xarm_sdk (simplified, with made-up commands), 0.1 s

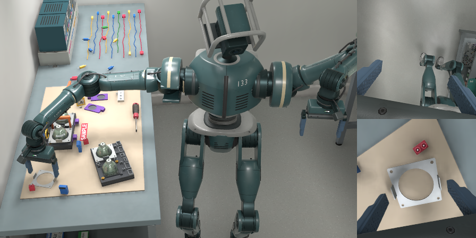R 344 -688 45, 0 0 -100, -13 -99 0, 98. L 365 316 324, 0 0 -100, 0 -100 0, 110. Base. Camera 1628 -41 1339, -79 -7 -61, -9 100 -1
right.set_servo_cartesian([343.9, -688.3, 44.8, -179.8, -0.2, -7.3])
right.set_gripper_position(760)
left.set_servo_cartesian([365.5, 316.0, 323.6, 180.0, 0.0, 0.1])
left.set_gripper_position(850)
base.move(0.0, 0.0, 0.0)

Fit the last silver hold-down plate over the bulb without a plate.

right.set_servo_cartesian([344.9, -687.7, 40.8, -180.1, 0.2, -7.4])
base.move(-0.2, 0.0, 0.0)
